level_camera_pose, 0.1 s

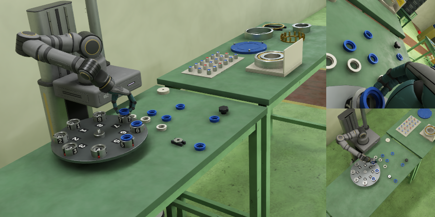R -214 685 1553, -1 100 0, 96 1 28, 35, tips 12 14 104, 20 62 105, 5 61 105. Base. Camera 783, -4 41 91, 100 9 0
R447671638499600500596501528035t500500500i500500500m500500500 B500500500

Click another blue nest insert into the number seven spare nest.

R446673638500600500596500528020t501512498i499494499m501496499
